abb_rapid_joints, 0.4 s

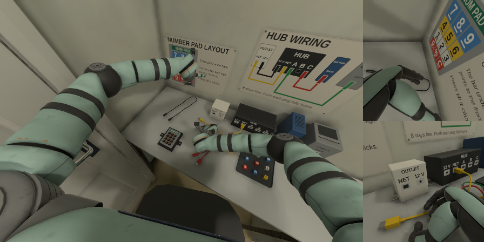R joints 65 19 -97 79 39 -104 -140, 544 -50 19, 72 31 -62, 40 -92 0, 17, tips 14 19 90, 14 60 91, 5 37 65. L joints 88 33 -81 67 -139 67 -31, 689 52 225, 59 -62 -51, -23 -74 63, 81, tips 13 10 103, 18 -89 104, 3 -89 105. Torso joints 295. Base. Head 11 49. Camera 109 16 616, 59 13 -80, 19 -98 -1
T_ROB_R: MoveAbsJ [65.0,18.9,-97.5,79.2,39.1,-104.1,-140.3], vmax, fine, tool0;
T_ROB_R: g_MoveTo 17.0;
T_ROB_R: Set_thumb [13.9,18.9,90.0];
T_ROB_R: Set_index [14.2,59.6,91.1];
T_ROB_R: Set_middle [4.9,37.4,65.0];
T_ROB_L: MoveAbsJ [87.5,33.0,-80.8,67.3,-138.6,67.0,-31.2], vmax, fine, tool0;
T_ROB_L: g_MoveTo 80.6;
T_ROB_L: Set_thumb [12.7,10.3,103.3];
T_ROB_L: Set_index [17.8,-89.0,104.3];
T_ROB_L: Set_middle [3.4,-89.5,105.3];
Set_torso [295.3];
Set_base [0.0,0.0,0.0];
Set_head [11.0,48.7];

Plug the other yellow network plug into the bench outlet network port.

T_ROB_R: MoveAbsJ [63.2,24.7,-94.8,92.8,42.3,-115.7,-136.1], vmax, fine, tool0;
T_ROB_R: g_MoveTo 17.2;
T_ROB_R: Set_thumb [13.9,18.7,90.0];
T_ROB_R: Set_index [14.1,59.3,91.1];
T_ROB_R: Set_middle [4.9,37.2,63.3];
Set_base [0.1,-0.1,0.0];
